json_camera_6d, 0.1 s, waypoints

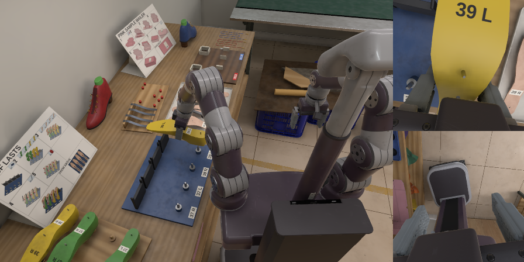R 430 -27 1116, 5 66 75, 100 -4 -3, 94. L -70 3 1275, -16 62 77, 25 -73 64, 59. Base. Camera 1946, -4 -66 -75
{"right": {"position": [0.430, -0.027, 1.116], "rotation": [-0.012, -0.748, 0.664, 0.999, -0.039, -0.026], "gripper": 0.094}, "left": {"position": [-0.070, 0.003, 1.275], "rotation": [-0.955, -0.294, 0.043, 0.252, -0.727, 0.639], "gripper": 0.059}, "base": [0.000, 0.000, 0.000]}

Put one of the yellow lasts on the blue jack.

{"right": {"position": [0.429, -0.027, 1.115], "rotation": [-0.012, -0.748, 0.664, 0.999, -0.038, -0.025], "gripper": 0.094}, "left": {"position": [-0.068, -0.001, 1.275], "rotation": [-0.952, -0.303, 0.046, 0.262, -0.730, 0.631], "gripper": 0.049}, "base": [0.000, 0.000, 0.000]}
